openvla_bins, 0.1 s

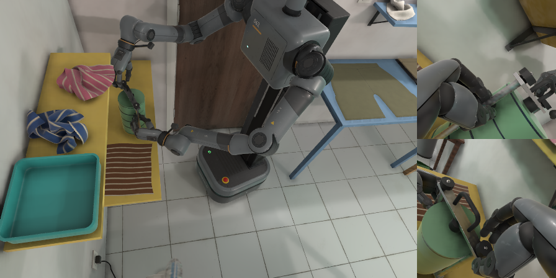R -356 -239 1070, -16 59 79, -42 68 -60, 34, tips 17 22 124, 26 72 125, 6 72 125, -13 40 67. L -300 -96 1086, -47 -77 43, 87 -33 37, 0, tips 17 -41 123, 24 -53 124, 6 -51 123, -13 -55 120. Base. Camera 1026, 14 -56 -82

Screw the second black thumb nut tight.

129 128 128 129 129 127 64 128 128 128 128 128 128 128 128 128 128 128 128 128 128 128 128 128 128 0 128 128 128 128 128 128 128 128 128 128 128 128 128 128 128
